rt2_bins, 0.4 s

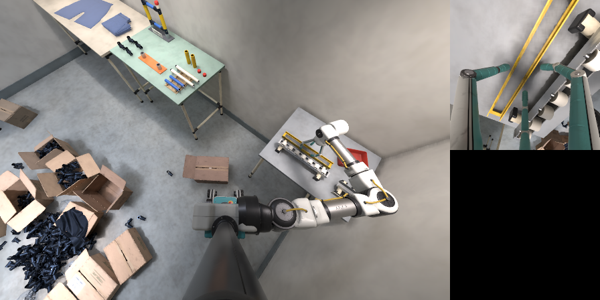R 446 -577 47, 0 0 -100, -77 63 0, 78, tips 0 -45 200, 39 23 200, -39 23 200. Base. Camera 48 -11 1026, 36 1 -93, 2 -100 -1

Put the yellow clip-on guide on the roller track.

0 129 128 111 128 128 128 141 128 128 128 128 128 128 128 128 128 128 128 128
